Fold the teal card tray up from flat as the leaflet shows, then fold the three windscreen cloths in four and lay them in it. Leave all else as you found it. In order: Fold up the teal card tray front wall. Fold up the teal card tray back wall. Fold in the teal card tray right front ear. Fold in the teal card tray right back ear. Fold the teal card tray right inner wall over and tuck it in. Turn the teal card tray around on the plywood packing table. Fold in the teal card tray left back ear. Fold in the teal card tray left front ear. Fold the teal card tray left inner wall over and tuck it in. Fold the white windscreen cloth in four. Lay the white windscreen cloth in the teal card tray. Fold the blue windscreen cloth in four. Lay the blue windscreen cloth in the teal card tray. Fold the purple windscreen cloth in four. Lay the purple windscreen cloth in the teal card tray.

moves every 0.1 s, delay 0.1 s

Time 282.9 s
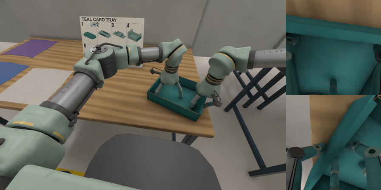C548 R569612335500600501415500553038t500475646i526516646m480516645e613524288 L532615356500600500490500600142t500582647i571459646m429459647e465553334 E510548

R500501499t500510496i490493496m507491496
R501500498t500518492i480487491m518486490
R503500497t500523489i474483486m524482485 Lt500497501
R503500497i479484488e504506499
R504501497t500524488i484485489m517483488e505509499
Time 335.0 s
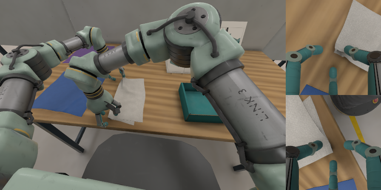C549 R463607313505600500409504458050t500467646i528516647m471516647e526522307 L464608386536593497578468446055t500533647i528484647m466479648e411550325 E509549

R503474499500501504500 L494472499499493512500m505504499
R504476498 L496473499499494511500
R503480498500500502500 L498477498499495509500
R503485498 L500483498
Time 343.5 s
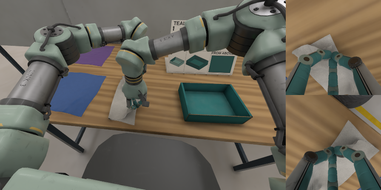C549 R493602324500600500400500505000t500496647i507505647m492502647e557519311 L494603374500600500600500499000t500504648i510493647m494495647e438539332 E509549

hold
R499497499 L499496499
R497494499 L497493499
R492488500501501501500 L493488500
R488483500501500502500 L489483500
R484479500 L485479501e492493498
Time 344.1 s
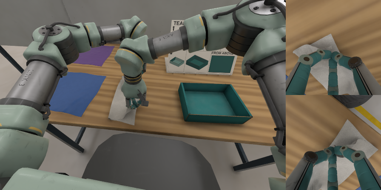C549 R491601324500600500400500505000t500496647i507505647m492502647e556518311 L493601375500600500600500499000t500504648i510493647m494495647e437538331 E509549

R482478500500500503500 L483477501
R481477500500500503500 L482477502
R480478500500500503500 L482477502
R480478501501500503500 L482478502
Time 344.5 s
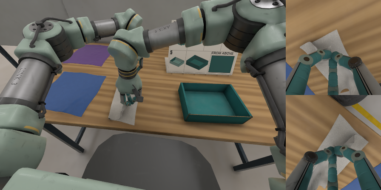C549 R486595325497600500400497505000t500496647i507505647m492502647e553516310 L488595376500600500600500499000t500504648i510493647m494495647e433534330 E509549

R480478501501500503500 L481478502
R479478501501500503500 L480478502
R479479501501500503500 L480479501
R478480501500500503500 L480479501
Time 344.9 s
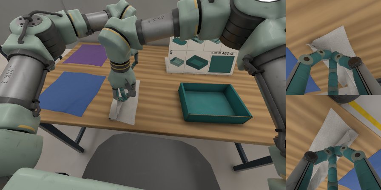C549 R479588325494600501400494505000t500496647i507505647m492502647e549513308 L482588376500600500600500499000t500504648i510493647m494495647e429530329 E509549

R478481501500500503500 L479480501
R477481501500500503500 L479481502
R477481501501500503500 L478481502
R477482501501500503500 L477482502
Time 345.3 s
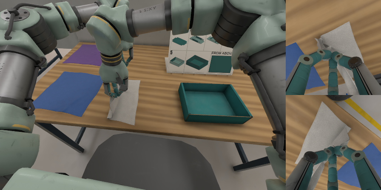C549 R472583326491600501401491505000t500496647i507505647m492502647e544512307 L475583377500600500600500499000t500504648i510493647m494495647e425527327 E509549

R477482501501500503500 L477482501
R477483502501500503500 L477483501
R478484502501500503500 L478485501
R481487502 L482487501
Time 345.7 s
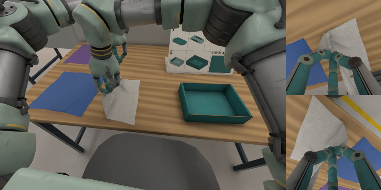C549 R465578327488599502401488505000t500496647i507505647m492502647e539511306 L468578378500600500600500499000t500504648i510493647m494495647e422524325 E509549

R486491500500500502500 L487491500
R492494500 L492493499
hold
hold
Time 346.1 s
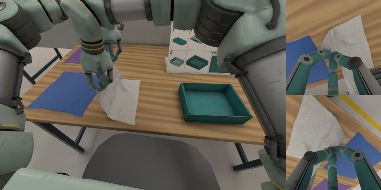C549 R461576328487599502401487505000t500496647i507505647m492502647e536511305 L464576379500600500600500499000t500504648i510493647m494495647e420523324 E509549

hold
L501499499
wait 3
R499500497500500501500 L499500497
R496501495500501502500 L496501494500501501500
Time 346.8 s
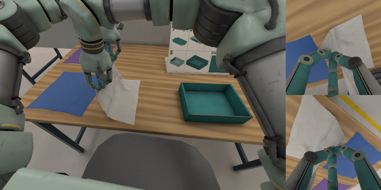C549 R461575328486599502401486505000t500496647i507505647m492502647e536511305 L464575379500600500600500499000t500504648i510493647m494495647e420523324 E509549

R492504492501501503500 L491504491
R487507489501501505500 L487506488501502502500
R484510488501501506500 L484509487501502502500
R483512488501500507500 L482511487501503503500
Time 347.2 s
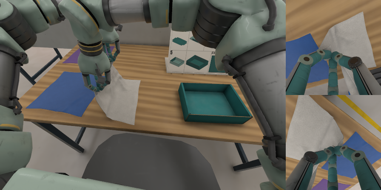C549 R458577326483599502402483506000t500496647i507505647m492502647e535512306 L461577377499600500600501498000t500504648i510493647m494495647e415524322 E509549

R483513490501500507500 L483513489500503503500
R484515493501500508500 L483515492500503503500
R483517495501501508500 L483517495500502503500
R483520498501501508500 L483520497500502503500
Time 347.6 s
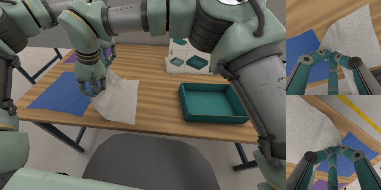C549 R452581323476597503403476506000t500496647i507505647m492502647e535517308 L456581374496600501600504495000t500504648i510493647m494495647e411525321 E509549

R484521498501500507500 L483521499500501503500
R486521499501500507500 L485520499500500503500
R493514499501500504500 L492514499501500503500
R501506499500500500500 L500506499
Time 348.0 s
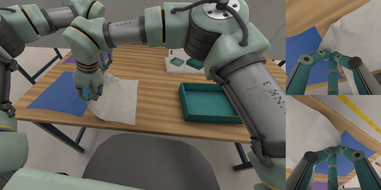C549 R447588323469595504405469506000t500496647i507505647m492502647e534522310 L451588374493600501600507494000t500504648i510493647m494495647e408529320 E509549

R512497498500500496500 L512498498
R521492497499500493500 L521493497
R526492497499500492500 L527492496
R528494497499500492500 L529493496
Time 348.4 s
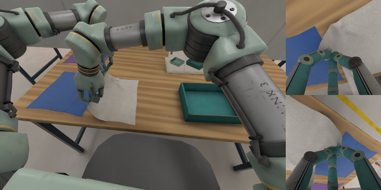C549 R450588323472596504404472506000t500496647i507505647m492502647e536520309 L453588374492600501599508494000t500504648i510493647m494495647e411528321 E509549

R527496497499500492500 L528496497
R526498497499500493500 L527498497
R525499497499500493500 L526499497
R524500496499500493500 L525500496
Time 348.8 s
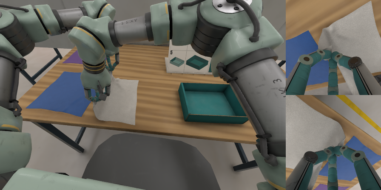C549 R458587323480598503402480506000t500496647i507505647m492502647e538517309 L461587373491600501599509494000t500504648i510493647m494495647e416527324 E509549

R521500497499500494500 L521500497
R516500497 L516500497
R510500498 L510500498
hold
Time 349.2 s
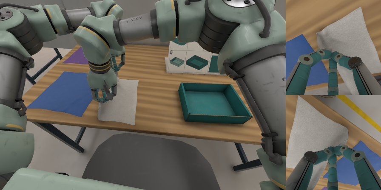C549 R464588322486599502401485506000t500496647i507505647m492502647e541515308 L467588372491600501599509494000t500504648i510493647m494495647e420528325 E509549

R502499499500500499500
hold
hold
R501499498
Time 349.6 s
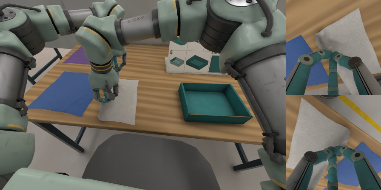C549 R465588322487599502401486506000t500496647i507505647m492502647e540515308 L468588372492600501599508494000t500504648i510493647m494495647e420528325 E509549

hold
R504500498 L503500498
R506501498 L505502498
R512504497500500499500 L509505497
R516507496500500498500 L514509496500500499500
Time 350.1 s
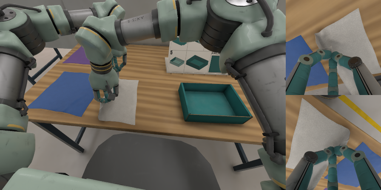C549 R465588322487599502401487506000t500496647i507505647m492502647e541515308 L469589372492600501599508494000t500504648i510493647m494495647e420528326 E509549

R520510496500500497500 L517511495
R522512496500500497500 L519513495
R522514496499500497500 L519514496500500498500
R522514496499500497500 L519515496
